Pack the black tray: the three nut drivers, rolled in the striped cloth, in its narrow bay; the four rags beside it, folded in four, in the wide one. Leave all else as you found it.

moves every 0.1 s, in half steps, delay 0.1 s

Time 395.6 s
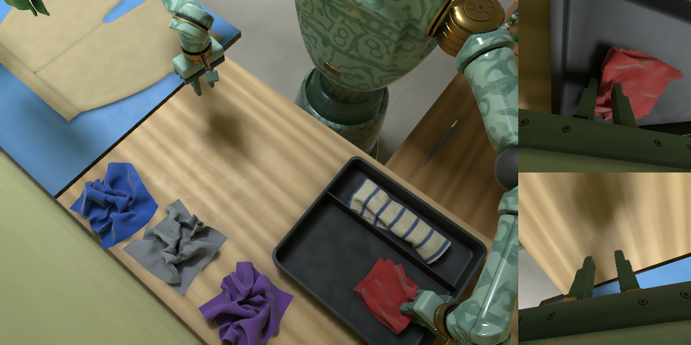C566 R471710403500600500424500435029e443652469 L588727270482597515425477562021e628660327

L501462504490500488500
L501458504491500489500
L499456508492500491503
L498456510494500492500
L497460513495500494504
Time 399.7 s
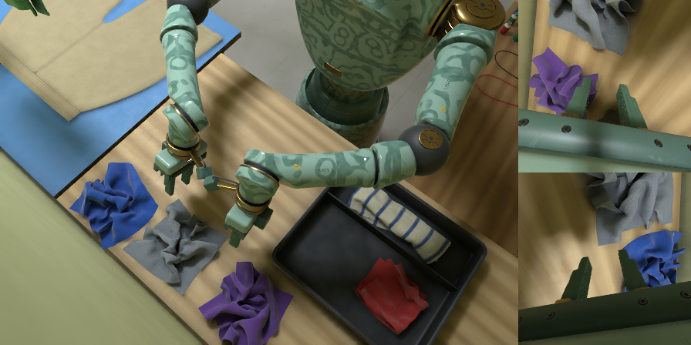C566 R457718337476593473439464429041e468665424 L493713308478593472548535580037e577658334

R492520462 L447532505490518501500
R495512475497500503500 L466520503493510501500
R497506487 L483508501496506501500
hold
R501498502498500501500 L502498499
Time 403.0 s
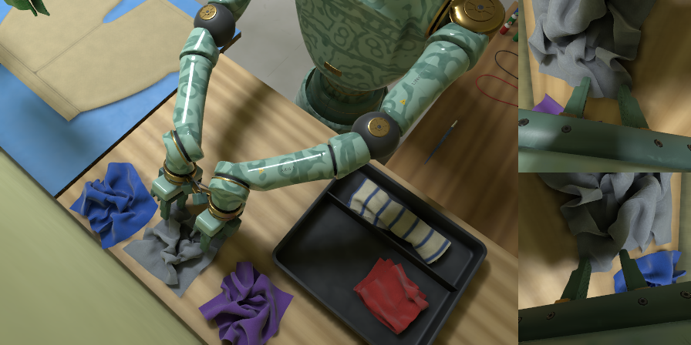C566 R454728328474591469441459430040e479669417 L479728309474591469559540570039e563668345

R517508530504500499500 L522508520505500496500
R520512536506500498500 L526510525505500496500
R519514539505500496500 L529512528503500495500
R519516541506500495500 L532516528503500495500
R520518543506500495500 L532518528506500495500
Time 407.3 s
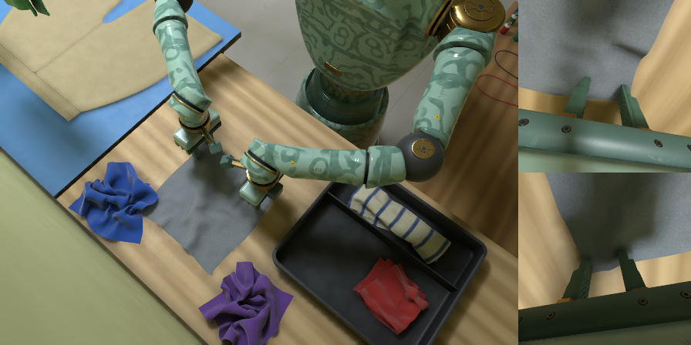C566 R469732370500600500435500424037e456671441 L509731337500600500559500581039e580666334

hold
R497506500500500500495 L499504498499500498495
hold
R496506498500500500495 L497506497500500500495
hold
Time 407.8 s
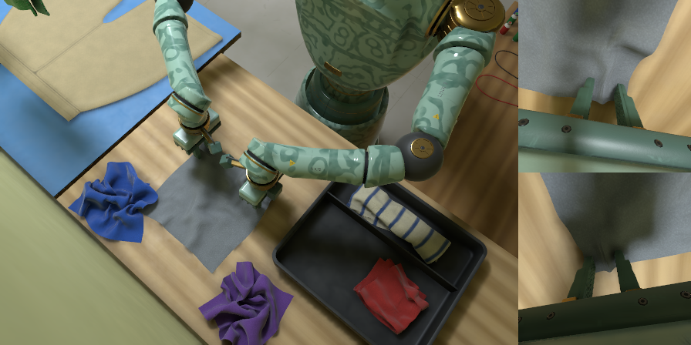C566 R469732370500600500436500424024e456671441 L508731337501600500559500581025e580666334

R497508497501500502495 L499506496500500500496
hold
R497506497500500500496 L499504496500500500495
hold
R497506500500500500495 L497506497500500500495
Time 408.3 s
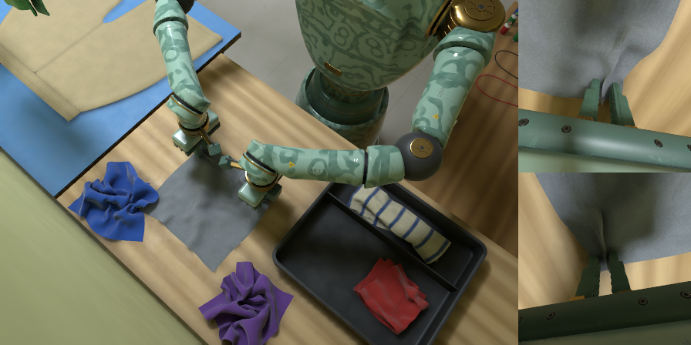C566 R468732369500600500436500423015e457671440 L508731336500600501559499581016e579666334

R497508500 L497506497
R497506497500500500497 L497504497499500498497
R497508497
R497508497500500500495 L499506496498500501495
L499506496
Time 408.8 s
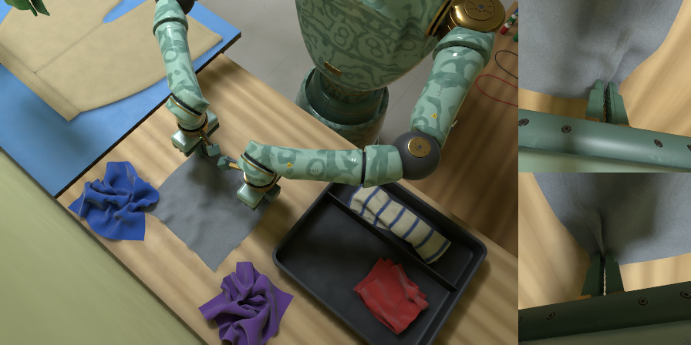C566 R468732369500600500436500423002e457671439 L508731336501600500559499581002e579666334

R497506500 L499506496
hold
hold
R499508498 L500504497
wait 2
R503492510 L507490505500502500500
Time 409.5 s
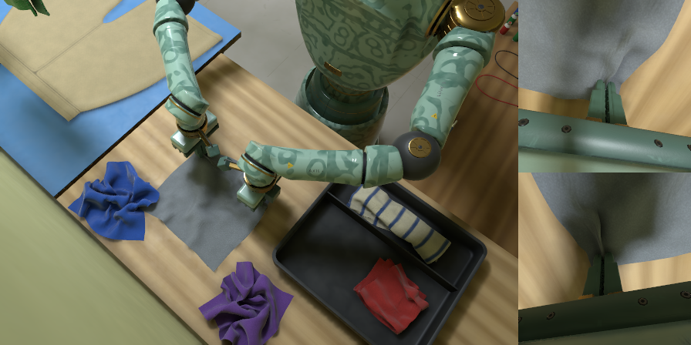C566 R468732369500600501436500423002e457671439 L507731335500600500559500581002e579666334

R508474519 L515472511
R516450528 L522452520500504500500
R522436536 L530440530500506500500
R524436538 L531436531
R525436539 L530436532500502500500
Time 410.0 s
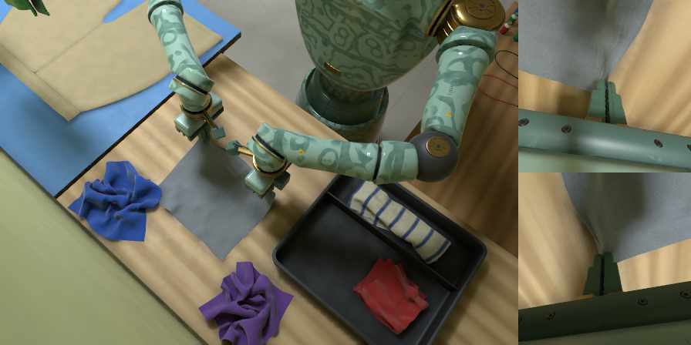C566 R472719376499600500436499423002e452663445 L514718341500600500562500579002e585658331

R528436539 L531436534
R528436539 L532436535502504499500
R528436539 L531436534
R528436539 L531436534
R528436539 L532436535500502500500
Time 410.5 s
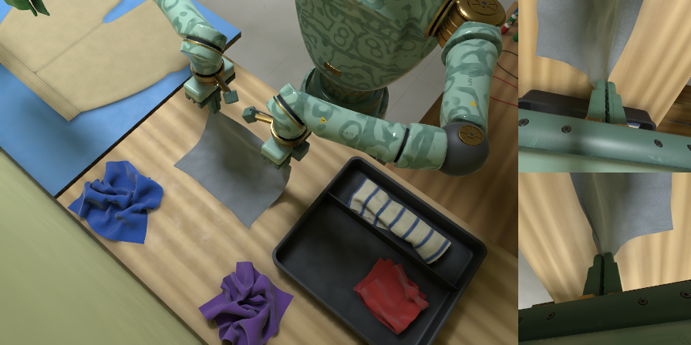C566 R480702386500600500435500424002e449650451 L522700350500600500563500577002e592645329

R529436538 L530436535
R528436536501498502500 L530434535
R528436536 L530434535
R528434536 L528434534
R527434535 L528434534
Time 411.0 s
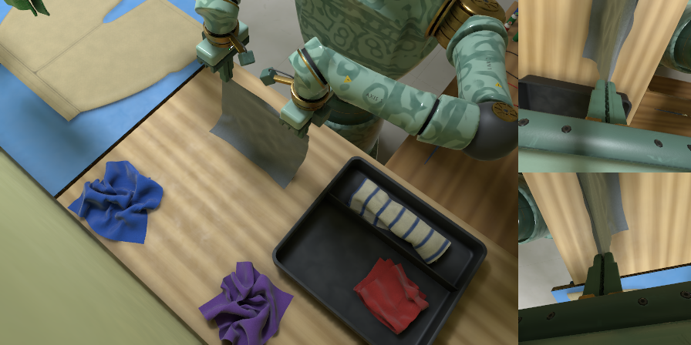C566 R487686395500600500436499423002e448639455 L530685359499600500564501577002e596634330

R524438535 L526438531
R523444530 L525444526
R516458523 L520458520
R510472515 L513472512
R504486507 L505486506
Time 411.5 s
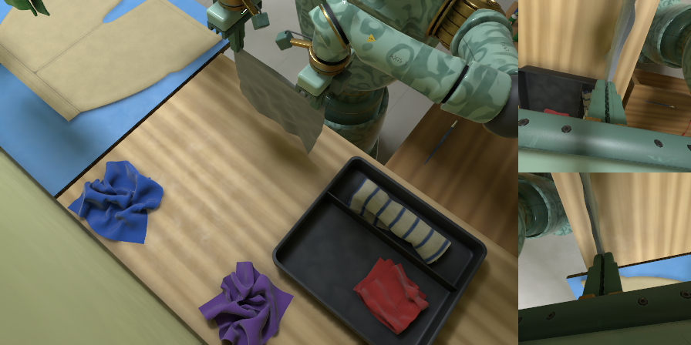C566 R493672403500600500436500423002e450627460 L536670367499600500564500577002e600622333

hold
L502498499
hold
R501498502
hold
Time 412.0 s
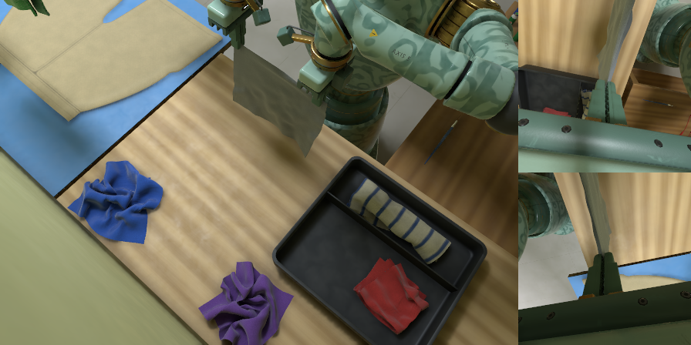C566 R493671403500600500436500423002e451625460 L536669367500600500564500577002e600621334

hold
hold
hold
hold
R497514497 L499516498
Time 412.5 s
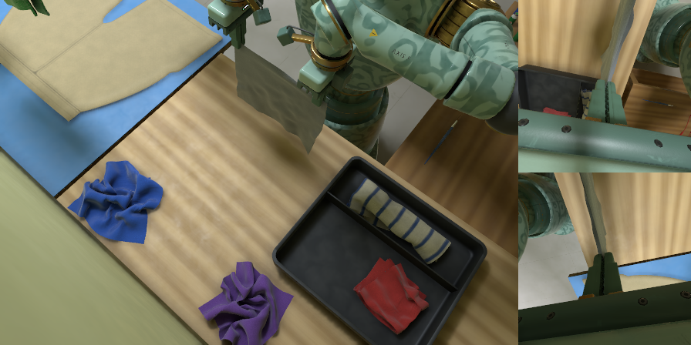C566 R494670403500600500436500423002e451625460 L536669367500600500564500577002e600621334

R495530494 L495532494499502498500
R487540482501500502500 L486544483
R478544471 L477548472
R469536460e495540478 L468538462
R461524454 L461526454
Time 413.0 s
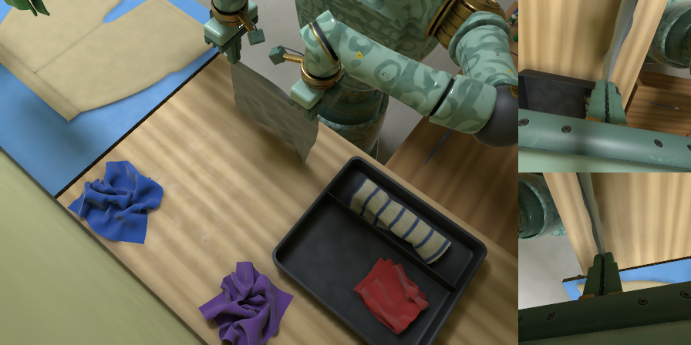C566 R489680397500600501436501423002e449633456 L531679361501600500565499576002e596629331

R459520451 L459522451
R460522450 L460522453
R462528451 L461528454
R465534456497500500500 L464536457
R467540460 L465542459
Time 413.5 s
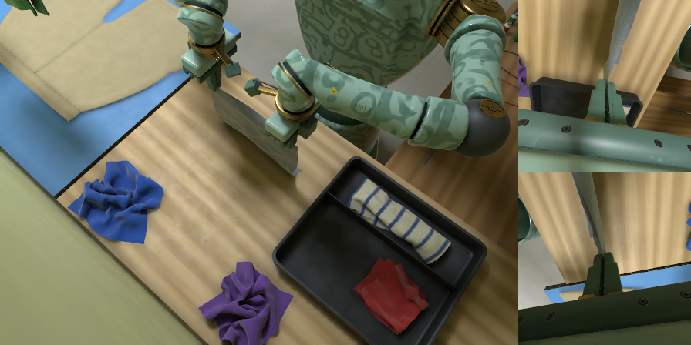C566 R479687386500600501436501423002e450639451 L521686350501600500565499576002e591634331

R467544460 L466546463
R469546460 L469546463
R471546462 L469546463
R471546462 L469548463
R469548463 L470548465
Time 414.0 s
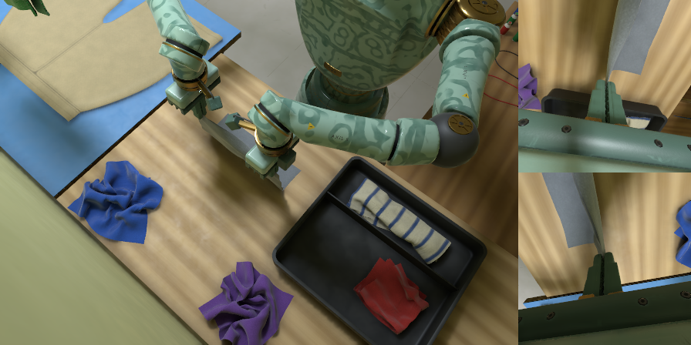C566 R469701374500600501436501423002e452651443 L511700338501600500565499576002e583647332

R472546466 L472546466
R477542470 L476542471
R484532477 L482532479
R488520486 L488520486
R495510494 L495510494
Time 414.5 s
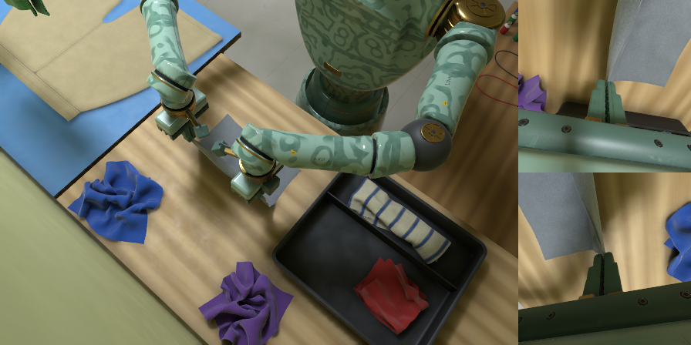C566 R463711367500600501436500423002e455658438 L506710331501600500565500576002e578654334

R499502498
hold
R500498500500502500500
hold
hold
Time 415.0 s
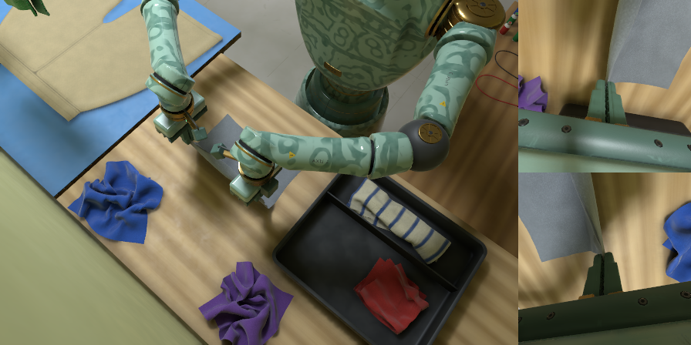C566 R463711367499600501435500424002e456658438 L505710331500600500565500576002e578654334

R508500509503500497500 L508498509503500497500
R517500520508498494500 L517498520508500494500
R523502528511498488500 L524502529512500490500
R528504534514500486500 L528506534517500486500
R530508535518500485500 L531508534520500483500
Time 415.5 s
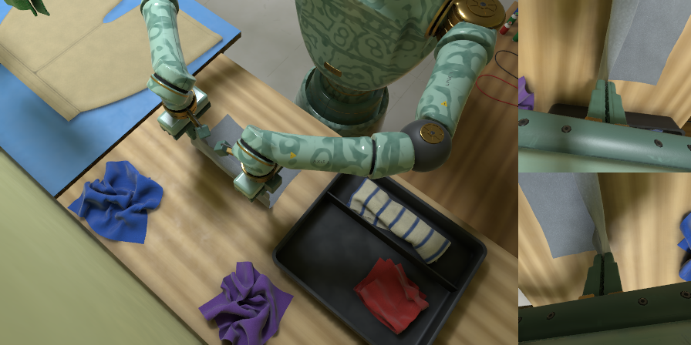C566 R467712371506600507436509424002e455658439 L509711336506600507564491576002e578654334

R528510534520500483500 L531508534521500485500
R527514532521500482500 L527512532521500485500
R524516529521500482500 L523516528521500482500
R521520524521500482500 L521520524520500480500
R519524523520498483500 L521522524520500483500
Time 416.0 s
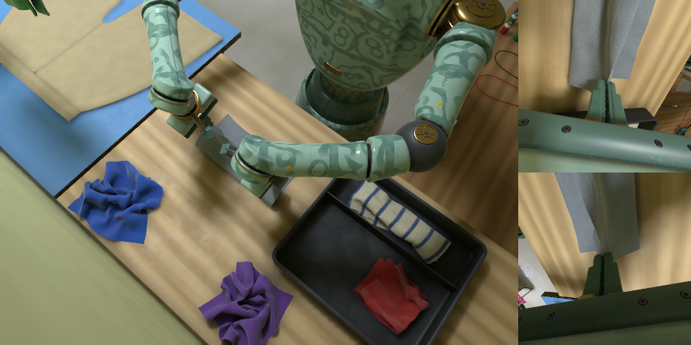C566 R474716380522594525439533428002e456659438 L516714344522594526561466572002e577656334

R519526523517498486500 L519526523517500486500
R518530521514500488500 L517530520514500488500
R514532517510500494500 L514532517509500492500
R509530511507500496500 L510530512506500495500
R505522506 L506524508
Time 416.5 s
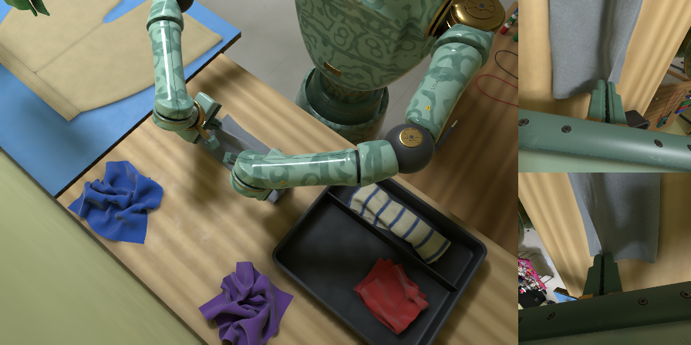C566 R478724385531587538444549433002e458664435 L521723349532587538556451566002e574661336

R504516505 L503516503
hold
R501500502 L501500502
hold
hold
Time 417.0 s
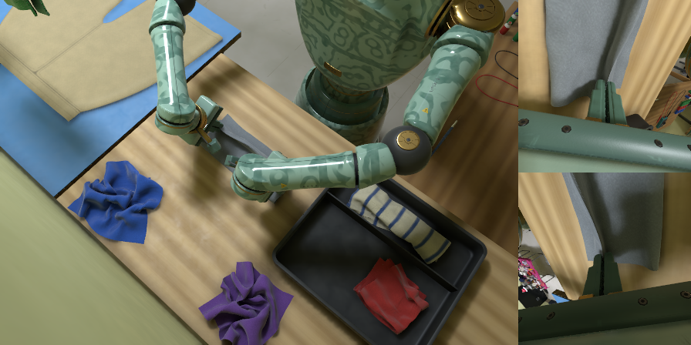C566 R479727386532587538444550434002e459667435 L521726350532586539556450566002e574664337

R501502502496500501500 L501502502497500503500
R503504503493500504500 L504504505494500505500
R504506507491502508500 L507506505491500508500
R506510508489502509500 L508508506488500510500
R506510508489500509500 L506508508488500510500
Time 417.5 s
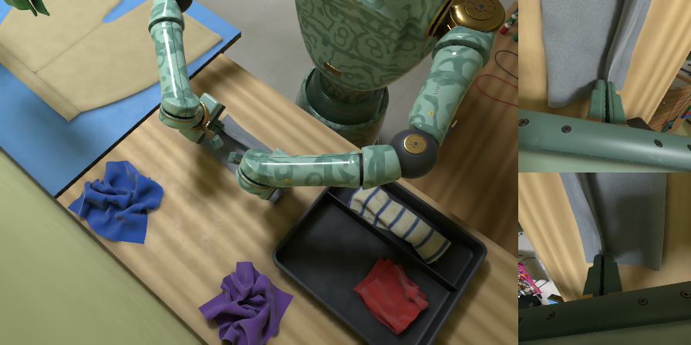C566 R479728386528590533442544431002e457667438 L522727351528590534558456569002e577664335

R505508506489500509500 L505508506489500509500
R502504506491500508500 L504506505492500506500
R503502503495500504500 L503502503495500504500
R501502502498500501500
L501500502
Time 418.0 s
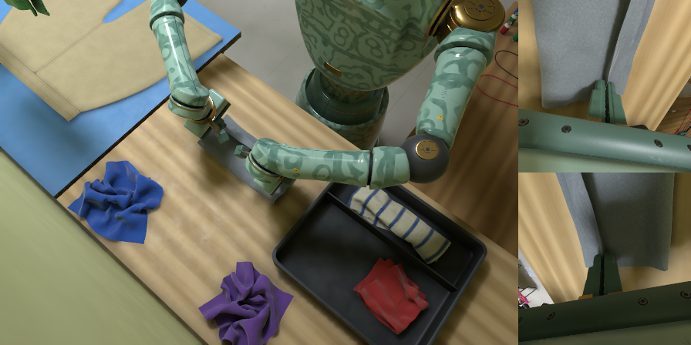C566 R481730388523594526440535428002e454669443 L523729352522594526560466572002e582665333

hold
hold
R504498505494500505510 L505500503493500504510
R506500508489500509515 L508500506488500507515
R509498511486502512500 L509498511486500512500
R509500511483502514511 L509502511483502514511
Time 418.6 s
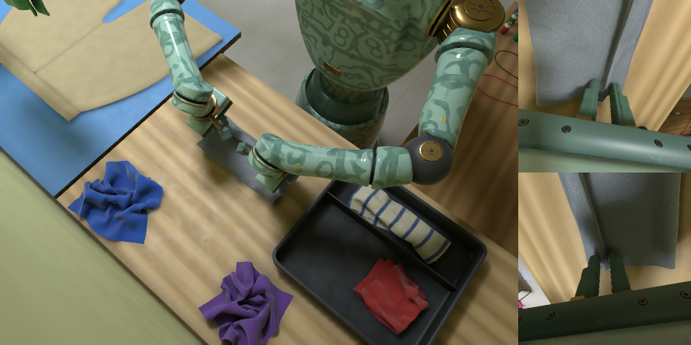C566 R481730388519596522439529427017e453669445 L524729352519596522561471573017e584665332

R508500509480500517500 L508500509480502517500
R505498506482500515500 L505498506482500515500
R501488504485500513500 L503488503485494513500
R500478503488500510503 L503480503489492509503
R500474503492500506500 L501474502492492506500
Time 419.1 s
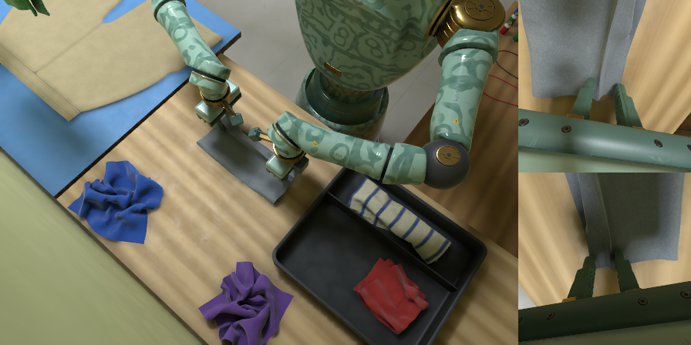C566 R483729390505600505436507424031e449668453 L525728354505600505562493578031e591662329

R498472504495500504500 L501472502494492505500
R498474504495500504500 L500474500495494504500
R497476503495500504500 L500476500497496503500
R498482501 L500480500497498503500
R500488500500500503500 L500486500
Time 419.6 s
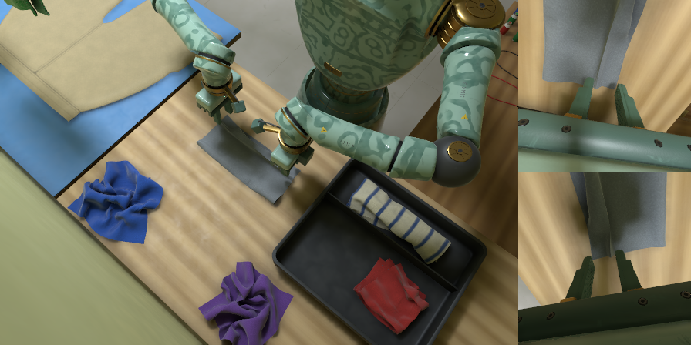C566 R482722391500600500436500423031e448664454 L525721354500600500558500581031e592658328

R501494502
R501498502500500500500
hold
hold
R498496504 L494500502500490500500
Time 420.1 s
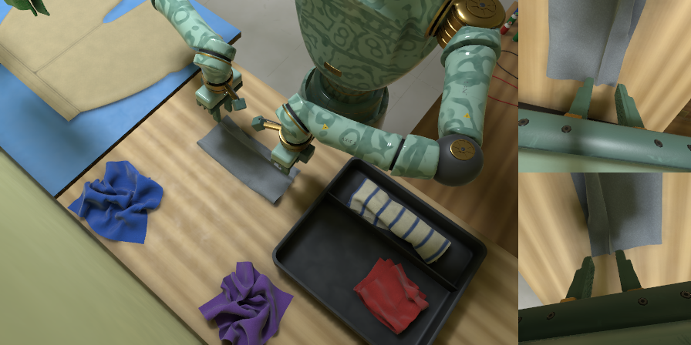C566 R482721391500600500436499423031e448663454 L525720354500600500558500581031e592657328

R495494507 L488500505500480500503
R492492506 L481498508498474501500
R491490508500502500500 L476498509498468501503
R489488509 L475498511500464500500
R489488509 L476498512500464500500
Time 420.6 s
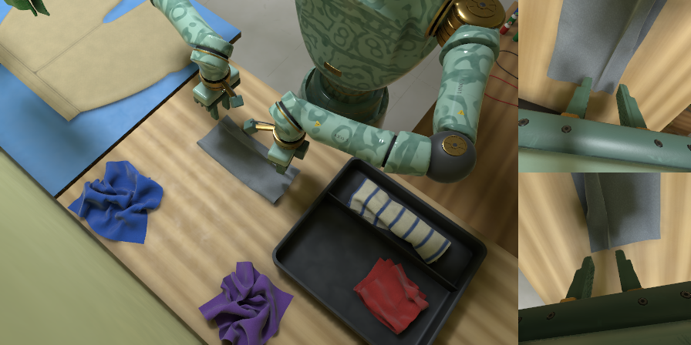C566 R480719392500600500435500424031e447662457 L521720356500600499538501593036e587655330

R489490509 L475498511500464500500
R489490512500502500500 L476500509500464500503
R488490510 L476500509498464501500
R489490509 L478498511498464501500
R489488509 L478498508500464500500
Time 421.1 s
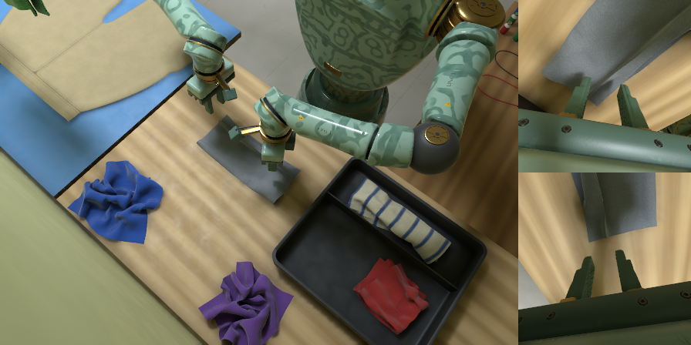C566 R477717395500600500434500425031e446660460 L514720359500600499503501600039e579653333

R488488510500502500503 L478500508500466500503
R488490510 L478500508498466501500
R488490510 L478498511500464503500
R488490510 L479498510501464502500
R488490510 L480500507500464500503
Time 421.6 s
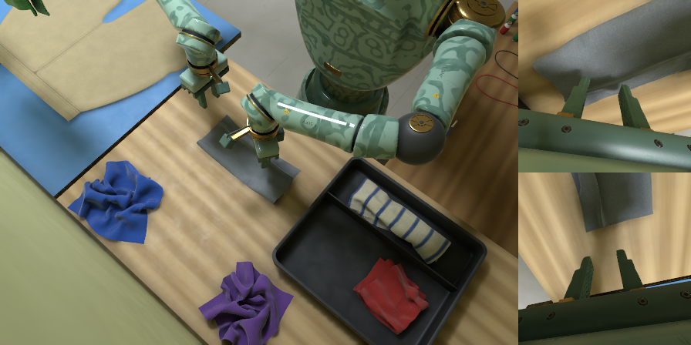C566 R474714397500600500434500425034e445659463 L508720361500600499473501596042e574651336

R488490510 L479500510498464501500
R488490510 L479502510498464501500
R485490510500502500500 L481514508500466500500
R484490509 L482524507500466500503
R485490507 L484530506498468501500
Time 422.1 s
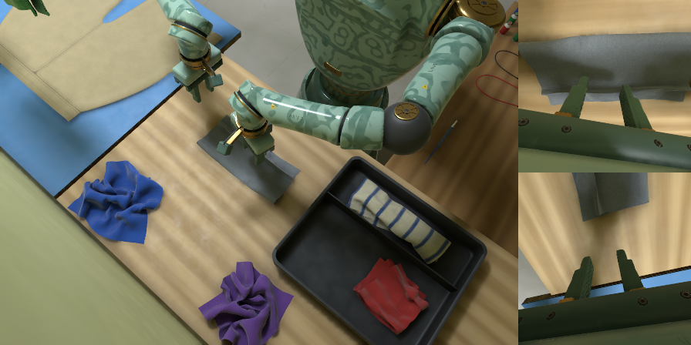C566 R470712400500600500433500426034e444657467 L502722363501600500441501581045e568650340

R487492506 L485532507500472503500
R491494505 L488526505501478502500
R495496504 L493516504500486500500
R497498503 L498506501
hold
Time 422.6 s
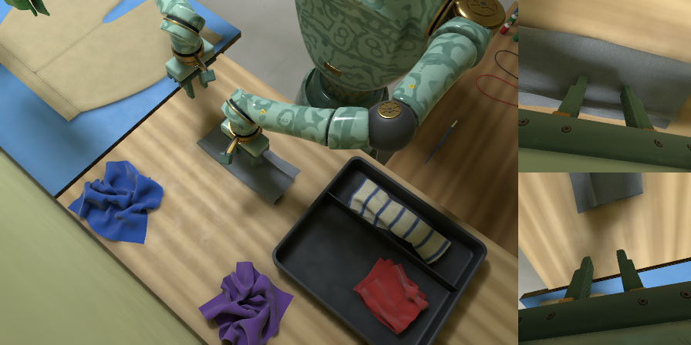C566 R466710401500600500433500426034e443656470 L498729364501600500423501564048e564653343

hold
hold
L500502500
L500504500
L501506502
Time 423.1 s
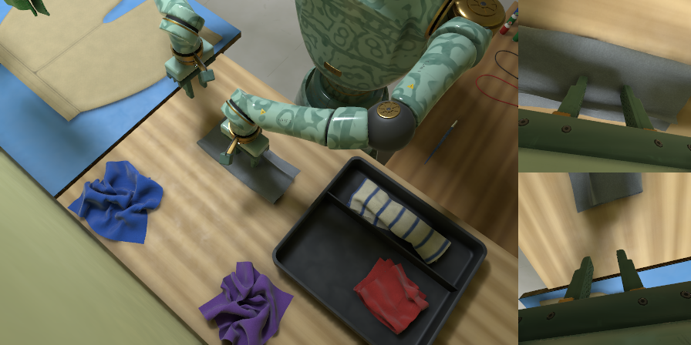C566 R466710402500600500433500426034e443656470 L498730364500600500423500564048e564653343

L501506502
L501506502500498500500
L501508502
L501508502500500500496
L503508500
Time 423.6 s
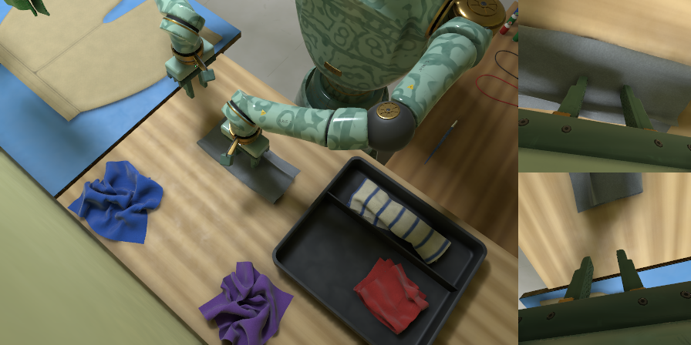C566 R466710402500600500433500426034e443656470 L498731364500600500423500564048e564654343

hold
hold
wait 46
L504508499499500498496
hold
L503508497500500497497
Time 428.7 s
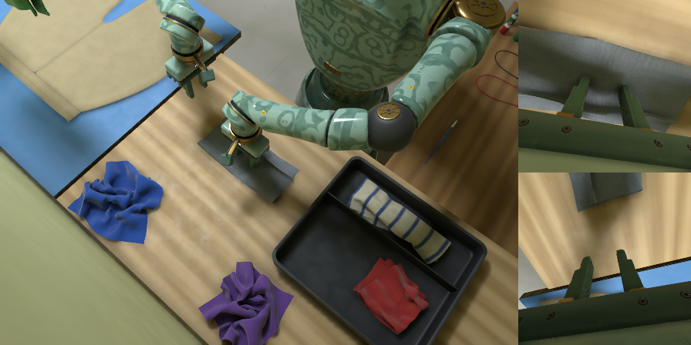C566 R466710402500600500433500426034e443656470 L498731364499600500423499564040e564654343

hold
L506508498499500498497
hold
hold
hold
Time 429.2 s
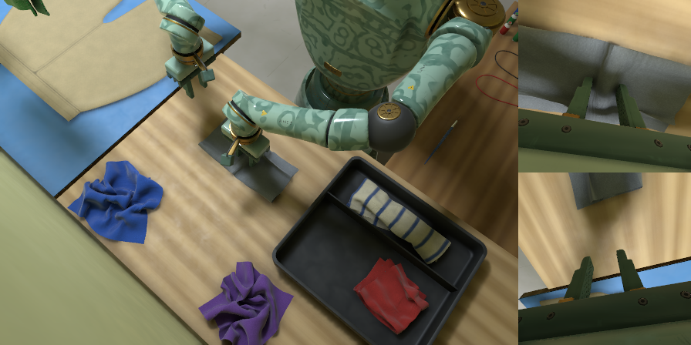C566 R466710402500600500433500426034e443656470 L498731364499600500423499564035e564654342

L505508496499500498496
hold
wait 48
L506508498499500498496
hold
L505508496500500497497
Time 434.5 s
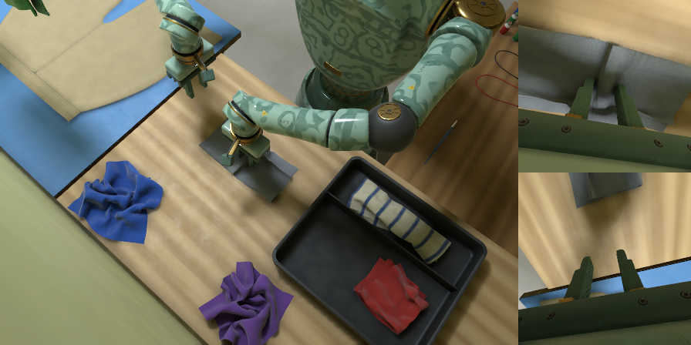C566 R466710402500600500433500426034e443656470 L499731364499600500423500564027e565654342

hold
L503508497499500498497
L505508496
L506508498499500498496
L506508498
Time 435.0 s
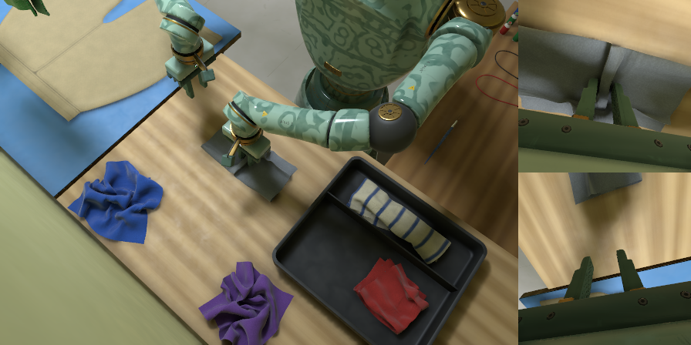C566 R466710402500600500433500426034e443656470 L499731364500600500423500564021e565654342

hold
hold
L505508496499500498496
hold
L506508498499500498497
hold
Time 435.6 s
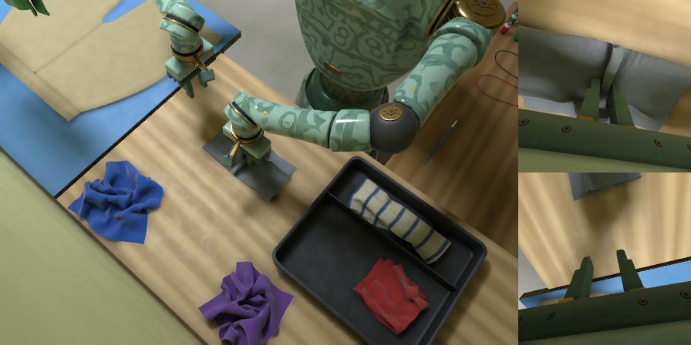C566 R466710402500600500433500426034e443656470 L499731364499600500423500564014e565654342

L503508497500500497497
L505508496
L506508498500500500496
L506508498500500500504
L505508496499502498490
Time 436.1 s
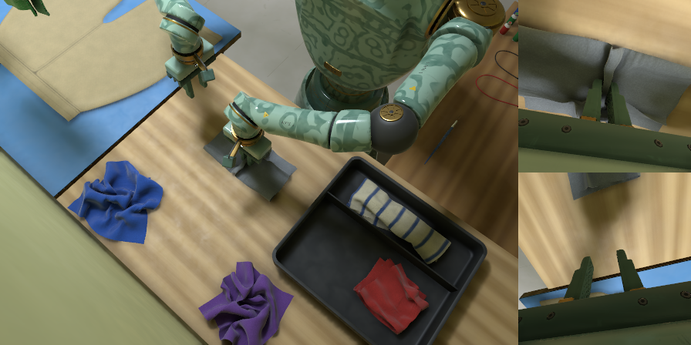C566 R466710402500600500433500426034e443656470 L500731363499600500423500564010e566654342

hold
hold
hold
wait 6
L506492498
L506476498
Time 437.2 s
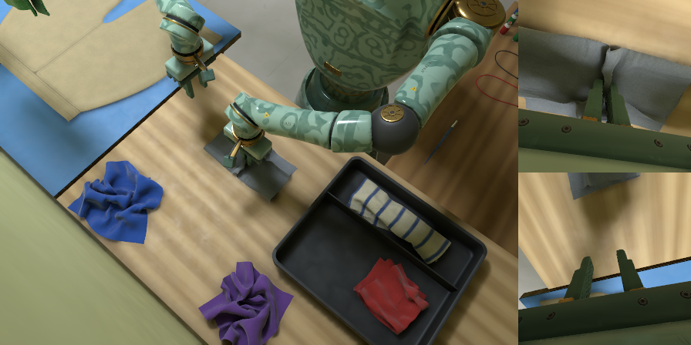C566 R466710402500600500433500426034e443657470 L500730363500600500423500564006e566654341

L502454499
L500440500
L500436500
L500436497502498499500
L503436495
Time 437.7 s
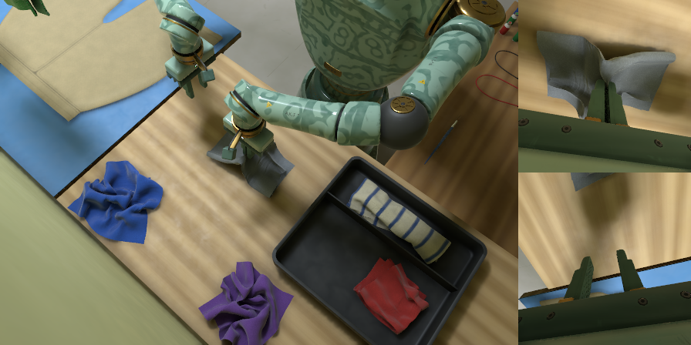C566 R466710402500600500433500426034e443656470 L500718363500600499423500564003e567646341

L505438491
L510442481
L515446472
L522452464
L523460459
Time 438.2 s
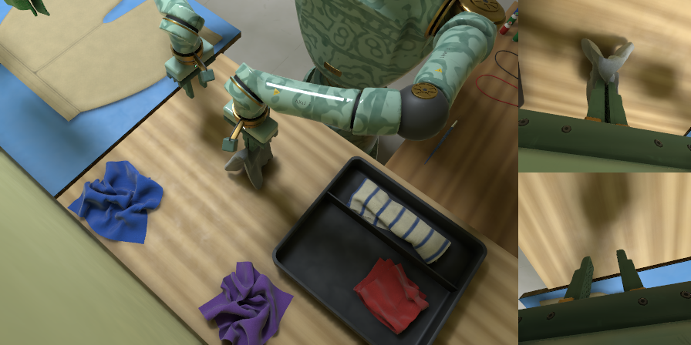C566 R466710402500600500433500426034e443656470 L503700357500600500423500564003e573635339

L523464459
L522470461
L517478470
L510486481
L506494492
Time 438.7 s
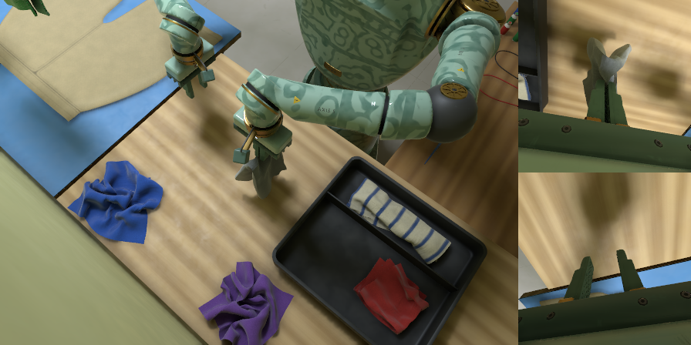C566 R466710402500600500433500426034e443656470 L508693348500600500423500564003e579632336

hold
hold
L500498500
hold
hold
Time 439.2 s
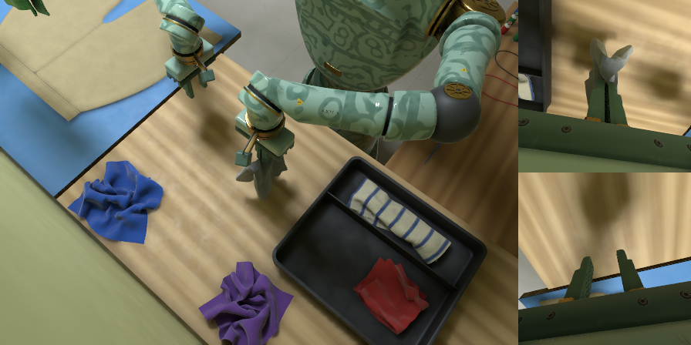C566 R466710402500600500433500426034e443656470 L509692346500600500423500564003e580632336

hold
hold
hold
hold
hold
